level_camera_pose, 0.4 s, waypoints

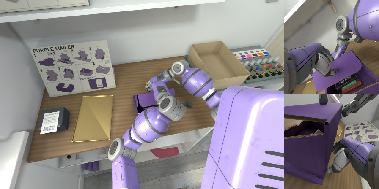R 82 686 510, -3 98 17, -99 -1 -16, 63, tips 15 8 125, 21 86 126, 4 86 125, -12 86 122. L 78 565 403, -8 93 35, 21 36 -91, 32, tips 15 -23 124, 21 -70 125, 4 -70 126, -13 -71 121. Base. Camera 1548, 0 82 57, 100 0 0
R520671377497598517401499484063t500500500i500500500m500500500r500500500 L520641351492593535521536409032t500500500i500500500m500500500r500500500 B500500500

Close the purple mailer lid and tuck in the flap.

R520671378497599517401499486062t500501499 L519645354493595529522530407031t500499500r500499500 B501499501
